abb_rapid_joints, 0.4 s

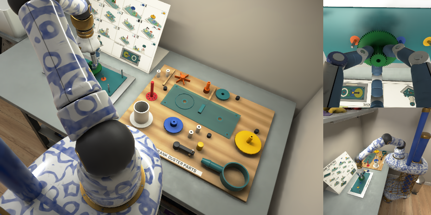R joints -65 57 -31 82 34 51 -37, 443 390 78, 1 -1 -100, 48 88 0, 18, tips 0 -15 147, 16 10 147, -16 9 146. Torso joints 593. Base. Camera -103 -179 785, 56 24 -79, 48 -87 7
MoveAbsJ [-65.4,57.0,-31.5,81.8,33.7,50.6,-37.3], vmax, fine, tool0;
g_MoveTo 18.1;
Set_thumb [0.0,-14.7,147.2];
Set_index [15.9,9.7,146.8];
Set_middle [-15.5,8.7,146.4];
Set_torso [592.6];
Set_base [0.0,0.0,0.0];

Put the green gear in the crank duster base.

MoveAbsJ [-65.2,57.4,-31.2,81.8,33.7,50.2,-37.5], vmax, fine, tool0;
g_MoveTo 2.8;
Set_thumb [0.0,-10.3,145.1];
Set_index [11.4,6.6,144.7];
Set_middle [-11.5,6.5,144.4];
Set_base [-0.1,0.2,0.0];
